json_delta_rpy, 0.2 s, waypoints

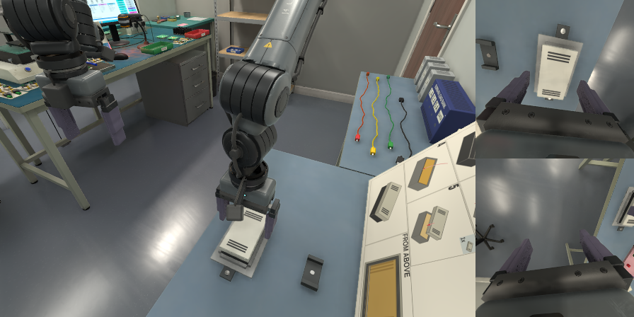R 503 48 230, 0 0 -100, 0 100 0, 94. L 536 365 71, 1 0 -100, -26 -97 0, 94. Base. Camera 849 402 493, -77 -14 -62, -18 98 1

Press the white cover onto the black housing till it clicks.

{"right": {"position": {"x": 0.1, "y": 0.2, "z": -0.1}}, "left": {"position": {"x": 0.3, "y": 0.7, "z": 37.3}, "rotation": {"roll": 0.1, "pitch": 0.2, "yaw": -0.1}}, "base": {"forward": -0.1, "left": 0.1, "turn_left": 0.0}}
